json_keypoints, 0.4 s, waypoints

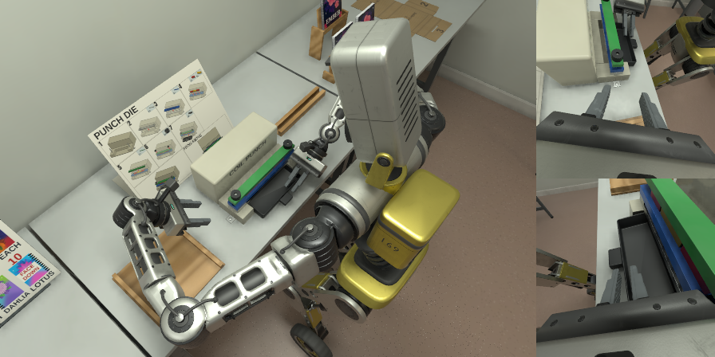R 290 -5 848, 3 81 -59, 99 5 11, 17. L 368 292 972, -22 -70 -68, -95 30 0, 51. Base. Camera -95 520 1863, 38 -41 -83, -74 -68 0
{"right": {"points": [286.9, -102.3, 918.0, 271.4, -5.9, 845.7, 308.5, -4.2, 849.7]}, "left": {"points": [395.1, 376.0, 1053.9, 334.5, 302.9, 972.4, 402.2, 281.5, 972.1]}, "base": [0.0, 0.0, 0.000]}

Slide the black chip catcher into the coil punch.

{"right": {"points": [286.8, -102.4, 930.4, 271.3, -5.9, 858.4, 308.4, -4.2, 862.3]}, "left": {"points": [395.1, 376.1, 1053.9, 334.4, 302.9, 972.4, 402.1, 281.5, 972.1]}}
